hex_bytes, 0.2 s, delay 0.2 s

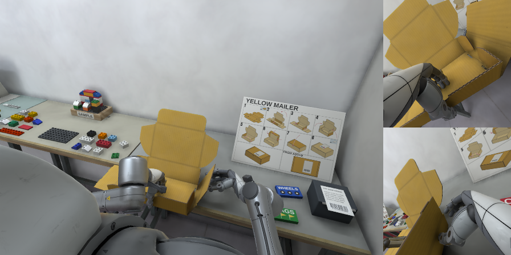R 94 585 611, -91 35 20, 25 10 96, 51, tips 13 17 134, 25 84 136, 6 84 135, -11 85 131. L -93 619 555, -1 100 0, -26 -1 -96, 58, tips 12 -13 134, 25 -87 135, 6 -87 135, -11 -89 131. Base. Camera 1437, 3 50 86, 100 -6 0

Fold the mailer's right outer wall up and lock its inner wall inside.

8278388779397CF75784880080080080080080080080080080080080080080080080080080060C8008008007FC7EB800800800800800800800800800800
